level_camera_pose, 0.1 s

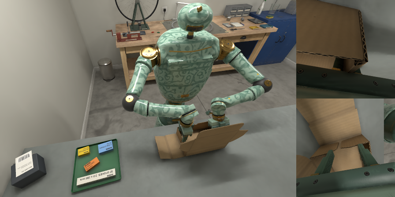R 181 739 417, 0 100 0, -12 0 99, 62. L 422 800 437, 13 86 -49, 98 -6 17, 11. Base. Camera 824, -2 72 70, 100 3 0
R545685354500600500488500599062 L606700359513586451598494517011 B500500500

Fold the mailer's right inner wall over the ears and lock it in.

L606703359515586451598492517009
